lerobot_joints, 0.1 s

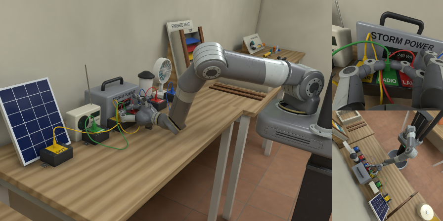R joints -50 74 -35 107 55 -76 129, 772 138 69, 100 -2 -6, -1 -99 16, 10, tips 0 -18 157, 30 95 176, 0 16 160, -30 95 176. Torso joints 795. Base. Camera -93 1257 646, 46 -81 -37, -85 -52 9
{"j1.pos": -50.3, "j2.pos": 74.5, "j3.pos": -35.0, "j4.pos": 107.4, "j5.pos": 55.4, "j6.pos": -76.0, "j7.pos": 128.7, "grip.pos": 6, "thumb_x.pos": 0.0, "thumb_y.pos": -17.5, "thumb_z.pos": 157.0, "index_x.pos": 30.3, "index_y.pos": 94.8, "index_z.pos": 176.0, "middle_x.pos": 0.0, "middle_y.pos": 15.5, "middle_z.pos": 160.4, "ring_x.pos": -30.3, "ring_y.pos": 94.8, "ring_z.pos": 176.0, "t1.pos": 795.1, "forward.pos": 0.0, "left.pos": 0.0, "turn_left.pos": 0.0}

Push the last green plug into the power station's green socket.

{"j1.pos": -51.5, "j2.pos": 74.8, "j3.pos": -34.5, "j4.pos": 106.2, "j5.pos": 60.3, "j6.pos": -73.6, "j7.pos": 126.4, "grip.pos": 0, "thumb_x.pos": 0.0, "thumb_y.pos": -12.5, "thumb_z.pos": 153.0, "index_x.pos": 30.3, "index_y.pos": 112.0, "index_z.pos": 166.4, "middle_x.pos": 0.0, "middle_y.pos": 3.5, "middle_z.pos": 151.9, "ring_x.pos": -30.3, "ring_y.pos": 108.9, "ring_z.pos": 168.4, "t1.pos": 795.2, "forward.pos": 0.1, "left.pos": 0.0, "turn_left.pos": 0.0}
